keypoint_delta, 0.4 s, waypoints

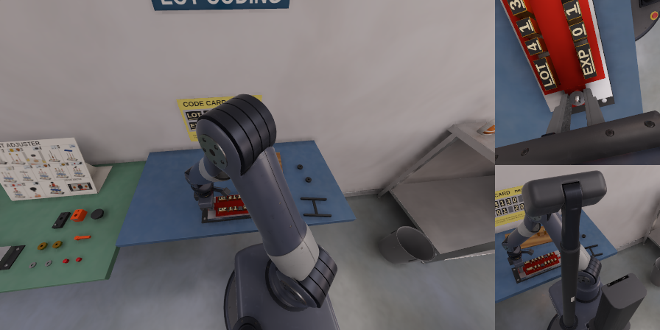R -157 665 323, 2 100 0, 11 0 -99, 22. Base. Head -6 50. Camera 713, 0 77 64, 100 0 0

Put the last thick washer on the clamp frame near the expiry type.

R500502500499501510501501490 B500500500
